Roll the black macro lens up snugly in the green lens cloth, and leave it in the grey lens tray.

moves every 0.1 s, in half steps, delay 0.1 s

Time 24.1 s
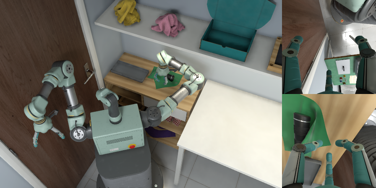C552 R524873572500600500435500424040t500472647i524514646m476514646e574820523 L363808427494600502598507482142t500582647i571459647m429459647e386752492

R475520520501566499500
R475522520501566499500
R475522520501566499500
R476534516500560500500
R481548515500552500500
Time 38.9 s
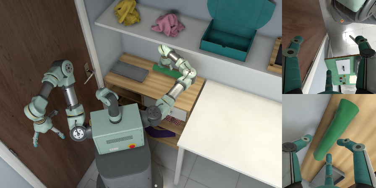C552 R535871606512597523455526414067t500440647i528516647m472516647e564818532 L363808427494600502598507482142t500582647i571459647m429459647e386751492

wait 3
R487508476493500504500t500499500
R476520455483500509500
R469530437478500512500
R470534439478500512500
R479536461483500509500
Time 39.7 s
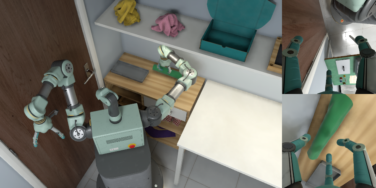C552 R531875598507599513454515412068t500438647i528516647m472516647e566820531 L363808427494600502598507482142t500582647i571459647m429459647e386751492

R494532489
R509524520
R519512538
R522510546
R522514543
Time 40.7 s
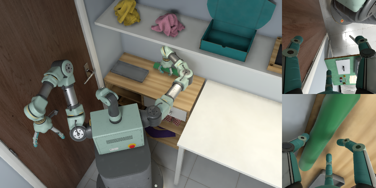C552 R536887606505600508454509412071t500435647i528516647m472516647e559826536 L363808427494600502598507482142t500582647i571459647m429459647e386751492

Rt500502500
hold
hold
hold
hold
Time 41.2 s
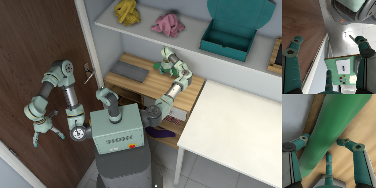C552 R536890607504600508454509412069t500437647i528516647m472516647e559827536 L363808427494600502598507482142t500582647i571459647m429459647e386751492

Rt500511501
Rt500512501
Rt500512500
Rt500512500
Rt500511500
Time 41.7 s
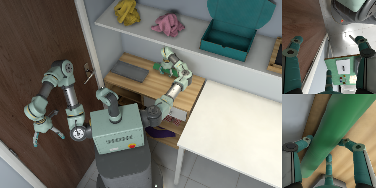C552 R536890607504600508454509412062t500448648i528516647m472516647e559827536 L363808427494600502598507482142t500582647i571459647m429459647e386751492

Rt500509500
Rt500509500
Rt500509500
Rt500509500
Rt500511499
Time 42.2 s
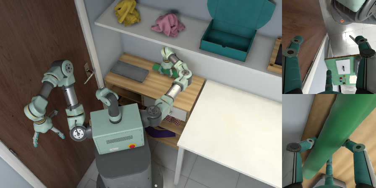C552 R536890607504600508454509412057t500457648i528519647m472517647e559827536 L363808427494600502598507482142t500582647i571459647m429459647e386751492

Rt500513498
hold
Rt500512498
hold
hold
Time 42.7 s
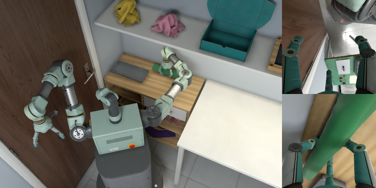C552 R536890607504600508454509412057t500460648i528521647m472520647e559827536 L363808427494600502598507482142t500582647i571459647m429459647e386751492

R497476494
R494452492
R477424492
R453412494500500500500
R419428501499500501500
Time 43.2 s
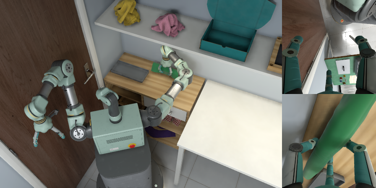C552 R533880606504600507454509412057t500461648i528522647m472521647e558822537 L363808427493600501598507482142t500582647i571459647m429459647e386751492

R394456510496500502500
R380482516
R376492517496500502500
R376494517
R376494515497500503500
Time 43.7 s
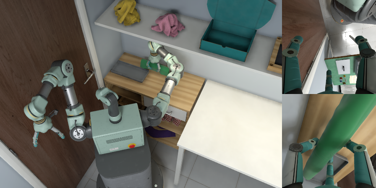C552 R507875610503600504453505412057t500461648i528522647m472521647e541819546 L363808427494600501598507482142t500582647i571459647m429459647e386751492

R376494515
R375494516497498503500
R376494517
R377494516497500503500
R384496514
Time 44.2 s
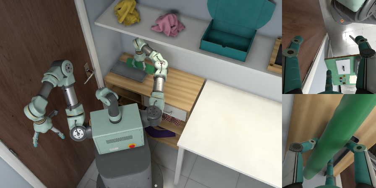C552 R479875614501600502454502411057t500461648i528522647m472521647e516819553 L363808427494600502598507482142t500582647i571459647m429459647e386751491

R393496514499500501500
R415506511499500501500
R442518506
R472522501
R491512497
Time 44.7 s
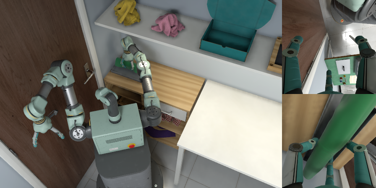C552 R461879617500600500454500411057t500461648i528522647m472521647e490821553 L362809427494600502598506482142t500582647i571459647m429459647e386751491

hold
hold
hold
R501494493
hold
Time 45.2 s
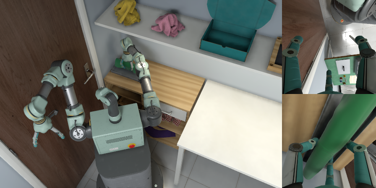C552 R461879617500600500454500411057t500461648i528522647m472521647e490822552 L363808427494600502598507482142t500582647i571459647m429459647e386751491

hold
hold
R501512490
R498528487
R495538479
R491534472
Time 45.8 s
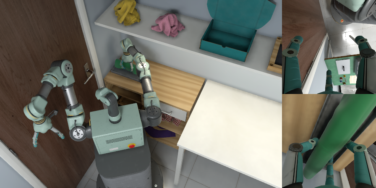C552 R460883616500600500454500411057t500461648i528522647m472521647e493824553 L363808427494600502598506482142t500582647i571459647m429459647e386751491

R491526472500500500500
R492520476
R495512485
hold
hold
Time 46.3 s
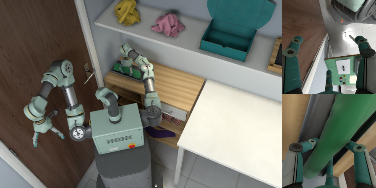C552 R458889612500600500454500411057t500461648i528522647m472521647e498827554 L363808427494600502598507482142t500582647i571459647m429459647e386751491

hold
hold
Rt500511497
R501500496t500496498i509499499m490501499
R500500494t500486498i519504499m480505499
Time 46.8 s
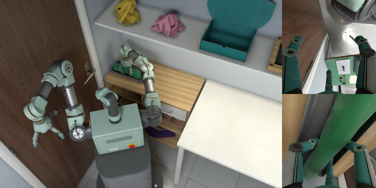C552 R458889612500600500454500411057t500462648i528522647m472521647e498827554 L363808427494600502598507482142t500582647i571459647m429459647e386751492

Rt500480498i524506498m475508498
R501498493t500486499i515506499m486507499
Rt500496500i504503500m497503500
R501498493
R500488494t500502501i497500501
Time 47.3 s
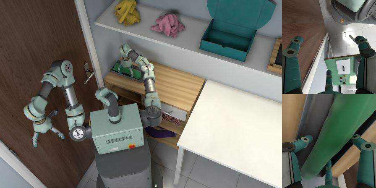C552 R458889611500600500454500411096t500444646i549527646m451527646e499828554 L363808427494600502598507482142t500582647i571459647m429459647e386751492

R500474494i498500500
R500456497m501500500
R500440497
R497430489
R491424478
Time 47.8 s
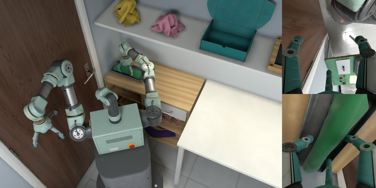C552 R458882611500600500454500411092t500446647i547527647m453527646e499822554 L363808427494600502598507482142t500582647i571459647m429459647e386751492

R483424462
R479422450
R477428448
R480440454
R486460468
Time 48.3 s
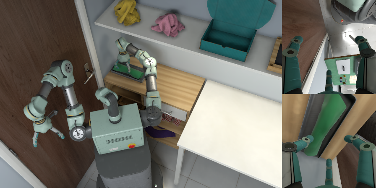C552 R453865603500600501454501411092t500446647i547527646m453527646e503812553 L363808427494600502598507482142t500582647i571459647m429459647e386751492

hold
R500492494
hold
hold
hold
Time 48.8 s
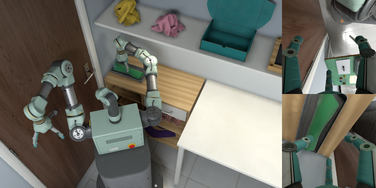C552 R452862600500600500454500411092t500446647i547527646m453527646e504810553 L363808427494600502598507482142t500582647i571459647m429459647e386751492

hold
hold
R503498497
hold
R504498498
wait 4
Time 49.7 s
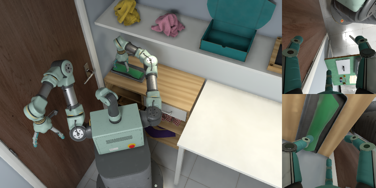C552 R452862600500600500454500411092t500446647i547527646m453527646e504810552 L363808427494600502598507482142t500582647i571459647m429459647e386751492

hold
hold
hold
hold
hold
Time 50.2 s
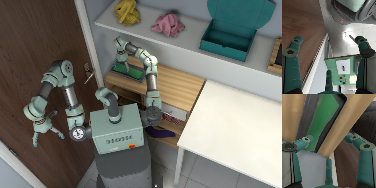C552 R452862600500600500454500411092t500446647i547527646m453527646e504810552 L363808427494600502598507482142t500582647i571459647m429459647e386751492

done
